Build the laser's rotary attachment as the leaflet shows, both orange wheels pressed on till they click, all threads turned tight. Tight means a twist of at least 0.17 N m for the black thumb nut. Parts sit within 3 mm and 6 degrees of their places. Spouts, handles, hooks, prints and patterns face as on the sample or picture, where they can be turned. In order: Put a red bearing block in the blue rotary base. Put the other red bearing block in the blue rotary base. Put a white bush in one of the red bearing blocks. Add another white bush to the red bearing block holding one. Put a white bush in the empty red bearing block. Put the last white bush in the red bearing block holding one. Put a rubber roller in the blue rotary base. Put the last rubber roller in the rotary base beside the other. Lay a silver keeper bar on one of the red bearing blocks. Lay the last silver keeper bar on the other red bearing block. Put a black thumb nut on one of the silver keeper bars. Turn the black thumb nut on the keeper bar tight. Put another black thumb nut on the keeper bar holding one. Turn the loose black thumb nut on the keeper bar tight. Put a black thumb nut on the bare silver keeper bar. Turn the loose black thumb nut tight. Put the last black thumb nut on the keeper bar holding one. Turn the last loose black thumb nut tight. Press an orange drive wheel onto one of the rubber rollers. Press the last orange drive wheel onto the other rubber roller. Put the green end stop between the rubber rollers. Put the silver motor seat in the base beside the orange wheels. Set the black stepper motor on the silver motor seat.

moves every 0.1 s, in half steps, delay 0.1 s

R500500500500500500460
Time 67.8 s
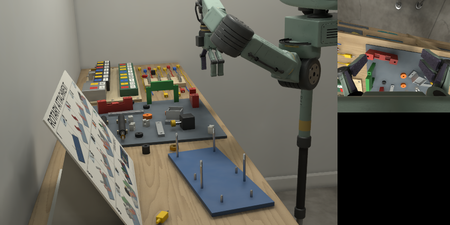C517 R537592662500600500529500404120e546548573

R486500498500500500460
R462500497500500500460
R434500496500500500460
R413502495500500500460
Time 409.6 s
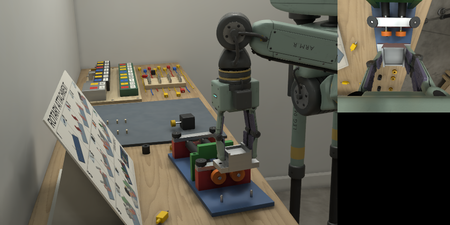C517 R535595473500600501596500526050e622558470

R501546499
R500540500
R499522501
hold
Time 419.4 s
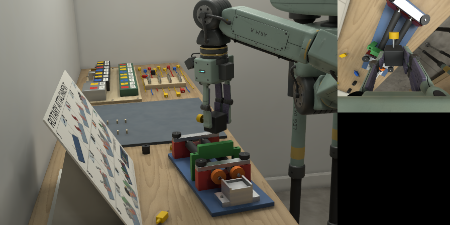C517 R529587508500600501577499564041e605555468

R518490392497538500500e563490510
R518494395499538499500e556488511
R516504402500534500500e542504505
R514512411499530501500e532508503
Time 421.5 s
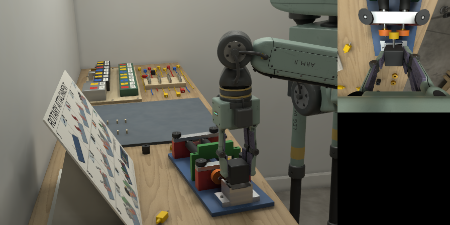C517 R535602472500600500596500526041e622562468

R500508500
R500508500
R500508500
R500506500
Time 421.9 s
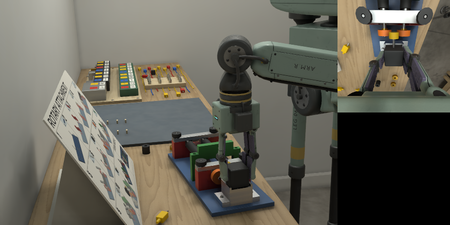C517 R535604472500600500596500526041e623563468

R500504500
hold
hold
hold
R501500501500502500514
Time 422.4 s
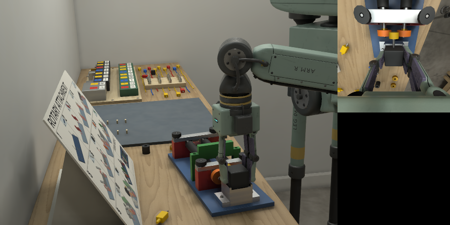C517 R535605472500600500596500526041e623563468

hold
R500500500500500500500
hold
hold
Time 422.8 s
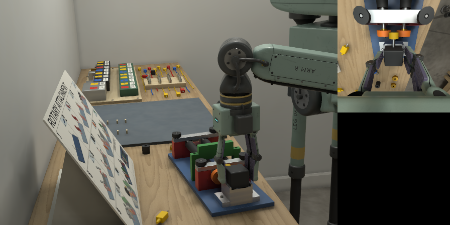C517 R535605472500600500597500526056e623563468

hold
R500492500
R500474500
R503450500
R504426502
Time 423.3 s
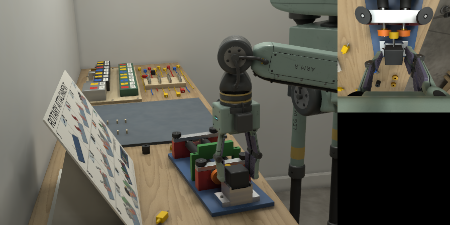C517 R535602472500600500597500526056e622561469

R510412502
R518404502
R527408503500500500540
R535414503500500500540
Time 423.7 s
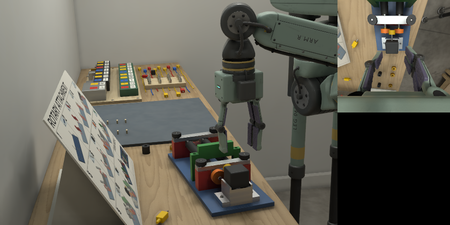C517 R537583473500600500597500526056e623552472

R537424505500500500540
R530444503501500499540
R518462502
R508482500
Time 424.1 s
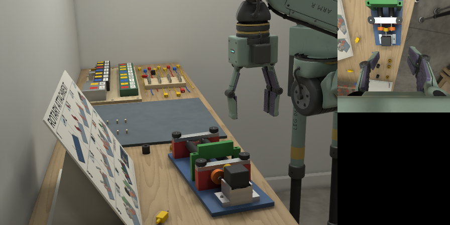C517 R544569473500600500597500526079e625547475

hold
hold
hold
hold
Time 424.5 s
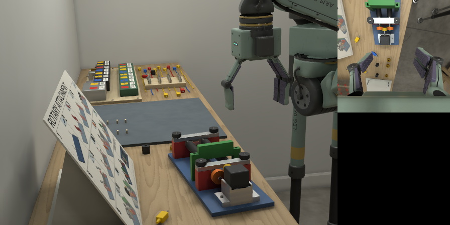C517 R545568473500600500597500526099e625547475

hold
hold
hold
hold
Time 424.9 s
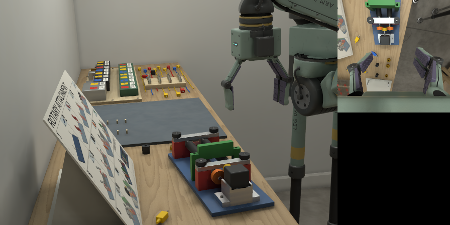C517 R545568473500600500597500526099e625547475

hold
hold
hold
hold
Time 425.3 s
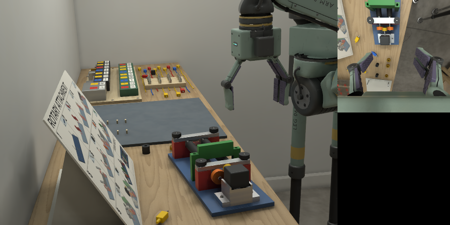C517 R545568473500600500597500526099e625547475

done
